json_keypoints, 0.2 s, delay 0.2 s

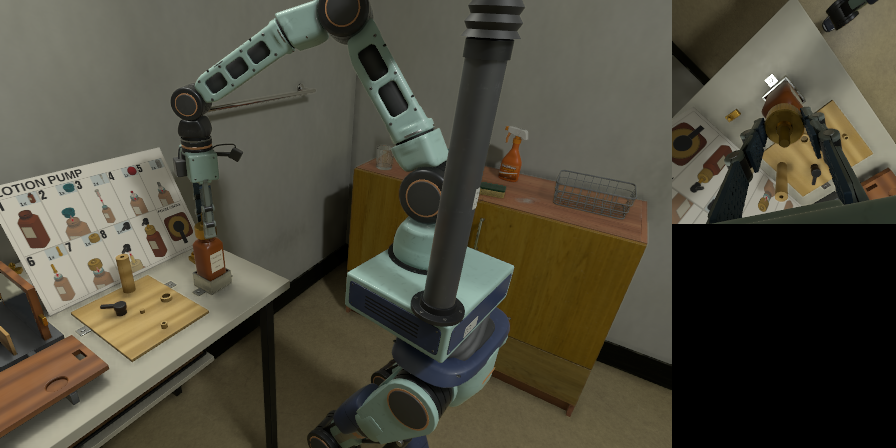R 477 236 173, 0 0 -100, -96 29 0, 48. Camera -319 672 622, 59 -67 -45, -73 -68 4
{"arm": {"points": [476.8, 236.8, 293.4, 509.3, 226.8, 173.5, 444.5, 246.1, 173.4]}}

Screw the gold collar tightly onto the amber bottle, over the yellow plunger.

{"arm": {"points": [476.5, 237.2, 292.3, 488.1, 211.7, 172.2, 464.4, 263.3, 172.4]}}
